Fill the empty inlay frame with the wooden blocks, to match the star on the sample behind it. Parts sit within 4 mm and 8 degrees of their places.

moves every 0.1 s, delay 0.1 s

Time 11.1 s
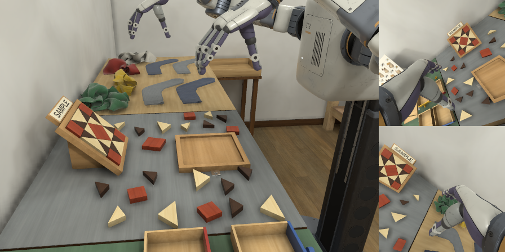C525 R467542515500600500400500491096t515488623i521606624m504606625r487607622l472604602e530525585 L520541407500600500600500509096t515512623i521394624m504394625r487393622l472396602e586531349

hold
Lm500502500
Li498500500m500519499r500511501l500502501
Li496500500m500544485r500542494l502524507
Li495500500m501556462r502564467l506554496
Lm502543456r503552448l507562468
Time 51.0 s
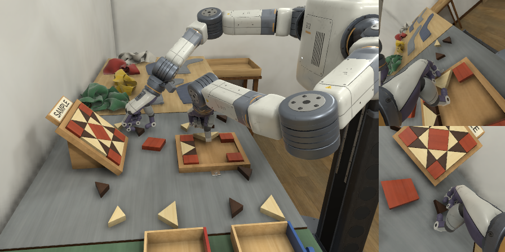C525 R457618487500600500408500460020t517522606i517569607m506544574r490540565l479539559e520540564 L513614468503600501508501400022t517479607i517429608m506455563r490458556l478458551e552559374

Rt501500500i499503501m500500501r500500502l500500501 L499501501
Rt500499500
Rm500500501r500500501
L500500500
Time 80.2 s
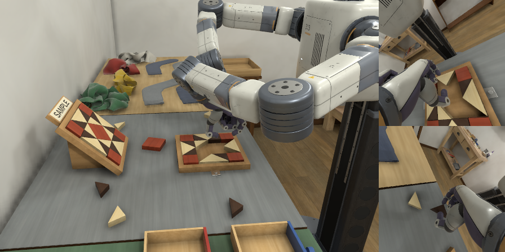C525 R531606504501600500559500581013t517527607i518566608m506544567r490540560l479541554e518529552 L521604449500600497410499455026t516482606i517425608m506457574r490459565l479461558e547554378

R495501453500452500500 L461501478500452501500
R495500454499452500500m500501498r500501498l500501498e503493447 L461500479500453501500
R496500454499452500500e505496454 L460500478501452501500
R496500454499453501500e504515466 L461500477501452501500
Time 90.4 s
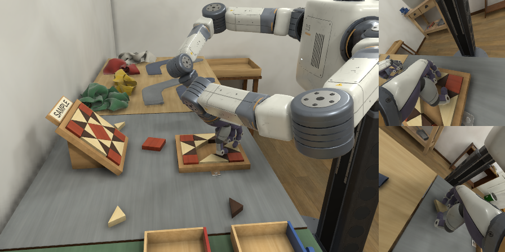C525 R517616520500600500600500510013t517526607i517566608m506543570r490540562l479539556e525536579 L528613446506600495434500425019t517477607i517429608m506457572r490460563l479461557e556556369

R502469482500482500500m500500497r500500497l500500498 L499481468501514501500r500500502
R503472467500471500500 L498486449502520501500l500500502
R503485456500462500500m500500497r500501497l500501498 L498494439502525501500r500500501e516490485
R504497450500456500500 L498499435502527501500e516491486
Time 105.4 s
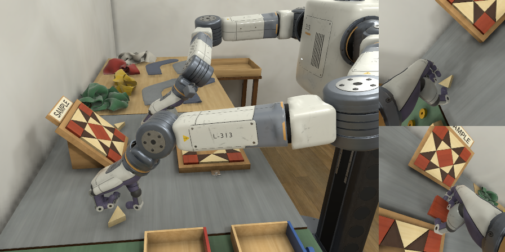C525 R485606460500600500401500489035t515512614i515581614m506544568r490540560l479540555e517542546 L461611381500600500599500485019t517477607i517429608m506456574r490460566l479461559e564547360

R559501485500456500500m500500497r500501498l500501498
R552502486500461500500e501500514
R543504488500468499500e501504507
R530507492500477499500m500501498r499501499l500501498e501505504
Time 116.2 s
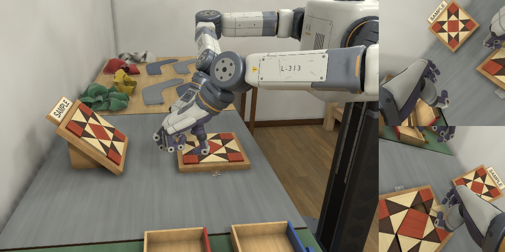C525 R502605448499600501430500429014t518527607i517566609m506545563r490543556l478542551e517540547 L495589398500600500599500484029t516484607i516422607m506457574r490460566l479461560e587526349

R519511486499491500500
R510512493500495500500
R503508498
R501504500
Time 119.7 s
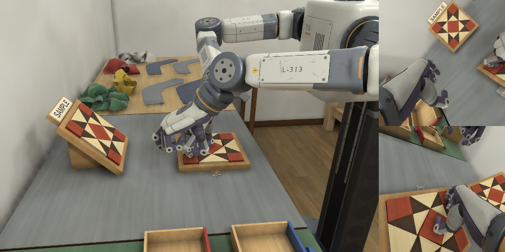C525 R507614444501600499436500423031t516516607i516580607m506544573r490541564l478540557e517546544 L495589398500600500599500484029t516484607i516422607m506457574r490460566l479461560e588526349

R500476513500501500500r500500501
R500470531501503500500
R499472548501505500500m500500501 L500500501
R499476559500505500500
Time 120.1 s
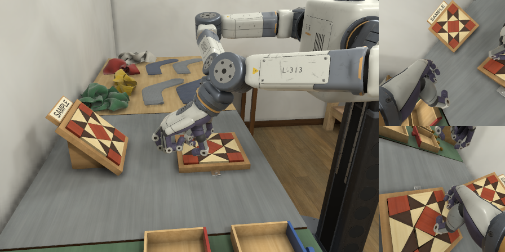C525 R507606449501600500435501424029t516517607i516577608m506544574r490540566l479539560e517540550 L495589397500600500599500484029t516484607i516422607m506457574r490460566l479461560e588526349

R500480564500505500500t500499500
R500482566500505500500
R500483563501505500500
R500483561501505500500
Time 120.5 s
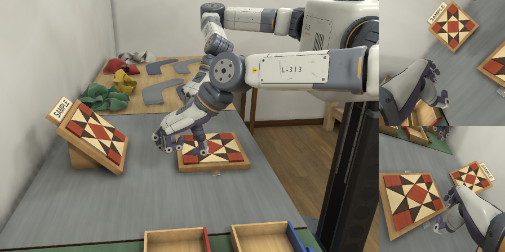C525 R507597475500600499430500429029t516516607i516577608m506544575r490540566l479539560e524534576 L495589398500600500599500484029t516484607i516422607m506457574r490460566l479461560e588526349

R500485553501505499500
R500488544501504499500
R500491533
R499494522500501500500
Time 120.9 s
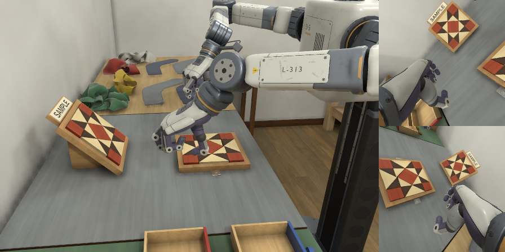C525 R507590498501600500425500434030t516516607i516577608m506544575r490540566l479539560e537531596 L495589398500600500599500484029t516484607i516422607m506457574r490460566l479461560e588526349

R499497512500501500500
R500499505
hold
R500500500
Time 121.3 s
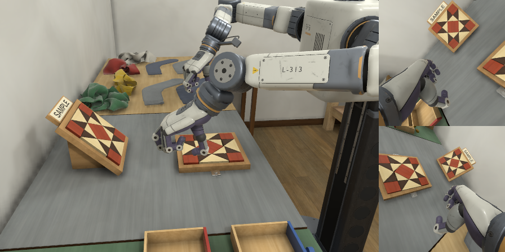C525 R507589504500600500424500435030t516516607i516577608m506544575r490540566l479539560e542531602 L495589398500600500599500484029t516484607i516422607m506457574r490460566l479461560e588526349

hold
hold
hold
hold
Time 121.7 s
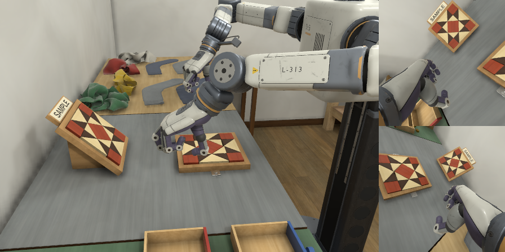C525 R507589504500600500424500435030t516516607i516577608m506544575r490540566l479539560e542530602 L495589398500600500599500484029t516484607i516422607m506457574r490460566l479461560e588526349

hold
hold
hold
hold
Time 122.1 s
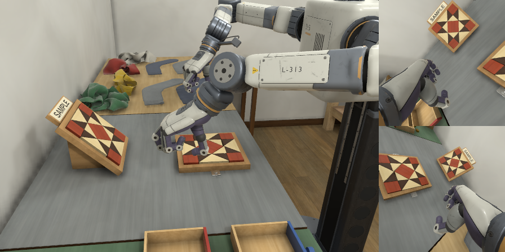C525 R507589504500600500424500435030t516516607i516577608m506544575r490540566l479539560e542530602 L495589398500600500599500484029t516484607i516422607m506457574r490460566l479461560e588526349

done
